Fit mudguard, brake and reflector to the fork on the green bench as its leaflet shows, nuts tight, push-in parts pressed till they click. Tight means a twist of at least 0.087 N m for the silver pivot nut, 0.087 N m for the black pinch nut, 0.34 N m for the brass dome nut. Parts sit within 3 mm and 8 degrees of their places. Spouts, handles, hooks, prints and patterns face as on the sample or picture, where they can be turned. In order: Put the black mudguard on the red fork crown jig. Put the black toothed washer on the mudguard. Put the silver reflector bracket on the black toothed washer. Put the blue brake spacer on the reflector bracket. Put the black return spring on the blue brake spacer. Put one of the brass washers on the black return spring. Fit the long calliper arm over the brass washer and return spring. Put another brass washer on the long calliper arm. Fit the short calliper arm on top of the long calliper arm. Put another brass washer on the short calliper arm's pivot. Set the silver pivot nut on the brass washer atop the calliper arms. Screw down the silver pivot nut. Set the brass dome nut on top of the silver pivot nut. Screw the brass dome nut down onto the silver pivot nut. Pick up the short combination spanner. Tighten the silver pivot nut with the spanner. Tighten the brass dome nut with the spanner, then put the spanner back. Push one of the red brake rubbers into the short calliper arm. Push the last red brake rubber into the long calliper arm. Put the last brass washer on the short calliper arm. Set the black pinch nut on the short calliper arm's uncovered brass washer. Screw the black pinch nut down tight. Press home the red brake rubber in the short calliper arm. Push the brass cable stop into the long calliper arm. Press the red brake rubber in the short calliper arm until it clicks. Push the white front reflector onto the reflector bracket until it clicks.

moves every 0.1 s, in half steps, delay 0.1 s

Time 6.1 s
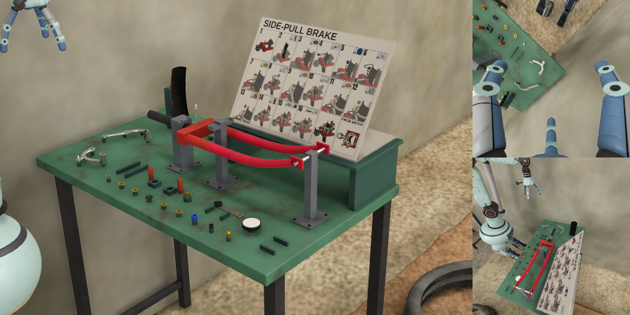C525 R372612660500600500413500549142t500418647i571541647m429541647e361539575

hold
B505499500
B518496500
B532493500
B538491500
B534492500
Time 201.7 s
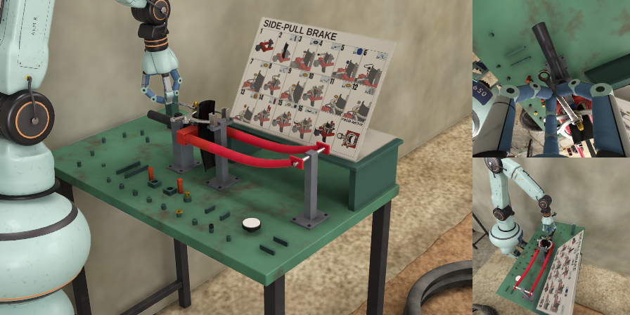C525 R447658669507600502599493488006t500492633i515509633m493503633e395544617

hold
R498500495500488500500
R493500489500478500500
R495500492500484500500
hold
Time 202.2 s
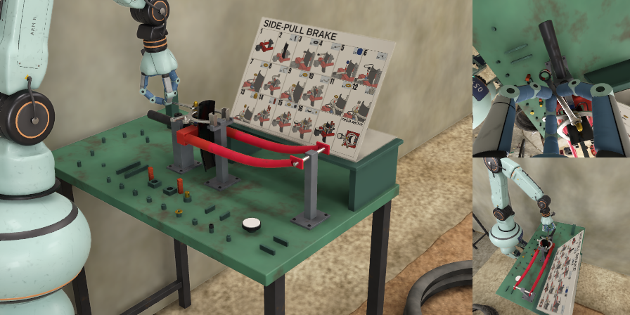C525 R447658668506600503600494498006t500492633i515509633m493503633e395544616

hold
hold
R499500502498502499500
R499500504
R494500506
R490500505500502500500
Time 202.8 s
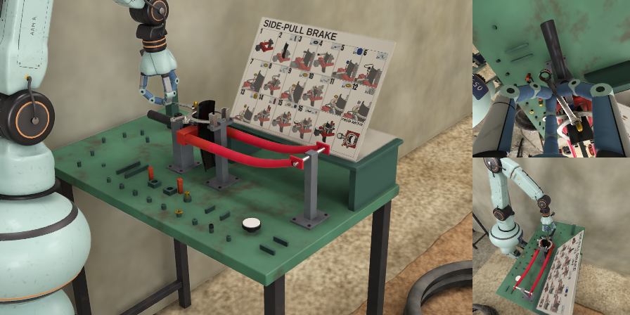C525 R446658668507600502600493498006t500492633i515509633m493503633e394544616

R486500503
R484498503500498500500
R484494492500486500500
R487490478499474502500
R489490471499468502500
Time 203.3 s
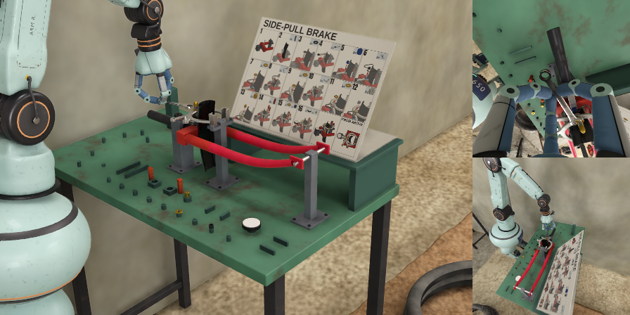C525 R443657668507600502600493501006t500492633i515509633m493503633e393543615

R490490469500466500500
R495494468500466500500
R496498469500468500500
R500500483500482500500
R500500494498494499500
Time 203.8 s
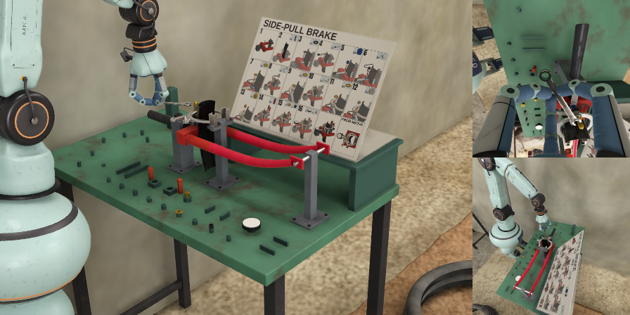C525 R441656660505600504595494531006t500492633i515509633m493503633e388541609

hold
hold
hold
R504500501
R508502501
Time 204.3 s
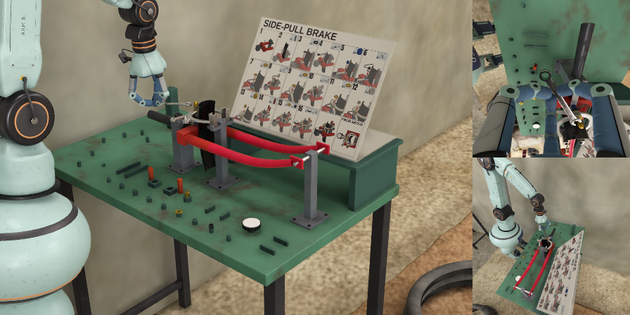C525 R441656659506600504594494534006t500492633i515509633m493503633e388541609

R511504500503498499500
R513502500
R513500500500500500500
R513498500
R513500500
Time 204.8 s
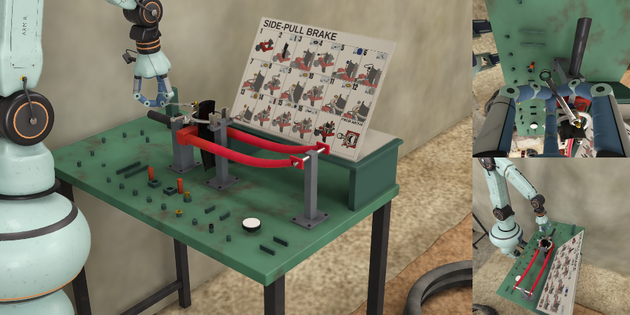C525 R443656660506600505594493534006t500493633i515509633m493503633e389541610

R510500502
hold
hold
hold
R501500503500504500500
R500500506500510500500
